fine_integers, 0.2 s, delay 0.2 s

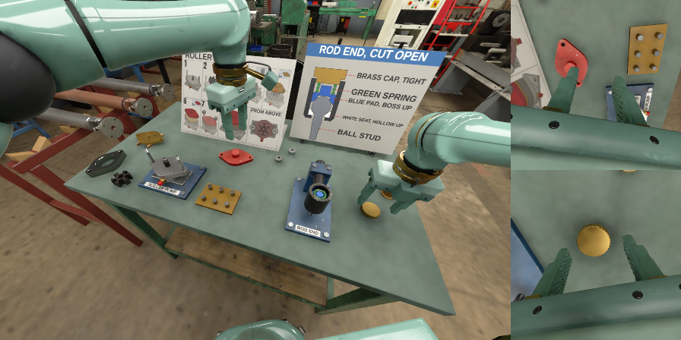R 366 -353 48, 1 0 -100, -48 -88 0, 66. L 563 -16 171, 0 0 -100, -72 69 0, 43. Base. Camera 183 -12 424, 67 -10 -73, -14 -99 0
36613,-35286,4808,30432,-7796,95,6595,56287,-1639,17064,-12346,28846,49,4285,0,0,0

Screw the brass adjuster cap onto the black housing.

36830,-34992,2594,30427,-7811,99,6595,56282,-1636,17064,-12346,28847,48,4285,1,0,-3
